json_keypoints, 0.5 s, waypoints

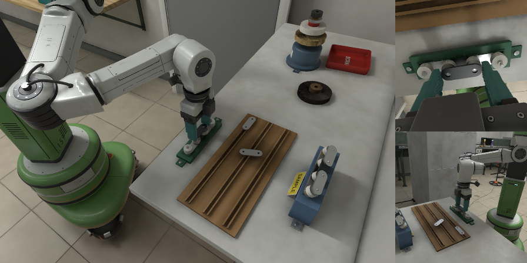R 672 -238 56, 0 0 -100, -48 -88 0, 62. Base. Camera 728 -751 593, -8 68 -73, 100 7 -5
{"arm": {"points": [672.1, -238.0, 176.2, 691.7, -201.8, 56.2, 652.0, -273.9, 56.2]}, "base": [0.0, 0.0, 0.000]}

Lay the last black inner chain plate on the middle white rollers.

{"arm": {"points": [671.3, -236.9, 165.9, 689.3, -206.1, 45.7, 654.4, -269.6, 46.1]}}
